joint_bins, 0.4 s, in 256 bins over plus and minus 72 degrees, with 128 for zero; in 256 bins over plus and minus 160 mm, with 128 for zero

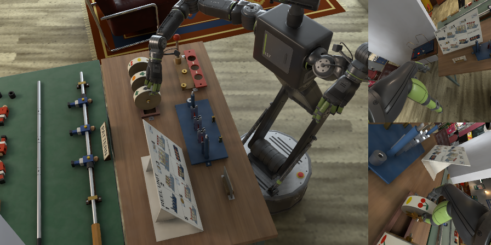R joints 82 70 -91 94 100 -40 -56, 543 -343 972, 37 -17 -91, 43 90 0, 35, tips 15 22 125, 24 71 126, 6 72 126, -10 40 66, -22 39 60. L joints 43 114 4 111 116 -90 20, 289 409 1307, 0 0 -100, -100 0 0, 96, tips 15 12 123, 24 -105 124, 6 -106 125, -10 -40 67, -21 -39 59. Torso joints 457. Base. Camera 1202 878 2392, -36 -52 -77, -79 61 -4

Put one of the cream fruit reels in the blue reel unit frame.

128 128 128 128 128 128 128 46 130 145 120 126 111 124 127 112 123 128 128 125 129 129 125 128 128 128 128 128 128 128 255 128 128 128 128 128 128 128 128 128 128 128 128 128 128 128 128 128 128 128
